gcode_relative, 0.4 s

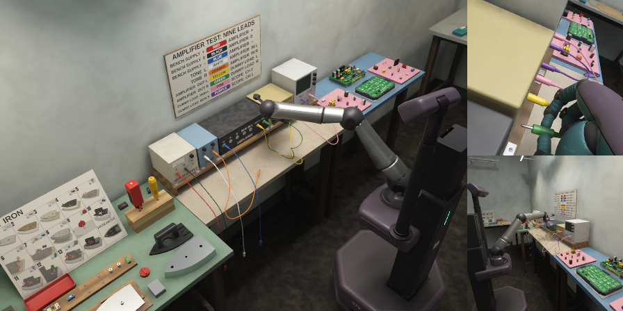R 662 130 900, 30 -13 -94, -4 -99 12, 0, tips 17 35 106, 20 55 108, 7 45 63, -10 43 56, -22 42 51. Base. Camera -496 1310 2113, 60 -46 -65, -65 -76 -6

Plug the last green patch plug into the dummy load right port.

G91 G1 X8.3 Y-2.4 Z1.5
